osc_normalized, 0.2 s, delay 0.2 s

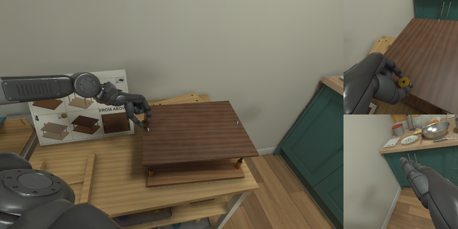R 505 -233 783, 58 58 -57, 70 -71 0, 30, tips 56 104 74, 26 144 97, 5 153 102, -18 145 97, -40 122 85. L 361 350 708, -4 -43 -90, -99 13 -1, 9, tips 17 -30 124, 17 -64 126, 6 -45 63, -10 -43 56, -22 -42 51. Base. Head 32 43. Camera 62 45 1129, 62 39 -68, 53 -85 0

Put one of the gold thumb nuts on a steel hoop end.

[0.000, 0.000, 0.000, 0.000, 0.000, 0.000, 0.38, 0.000, 0.000, 0.000, 0.000, 0.000, 0.000, 0.000, 0.000, 0.000, 0.000, 0.000, 0.000, 0.000, 0.000, 0.000, -0.004, -0.012, 0.000, -0.009, -0.006, 0.000, 1.00, 0.000, 0.000, 0.000, 0.000, 0.000, 0.000, 0.000, 0.000, 0.000, 0.000, 0.000, 0.000, 0.000, 0.000, 0.000, 0.000, 0.000, 0.000, 0.000, 0.000]
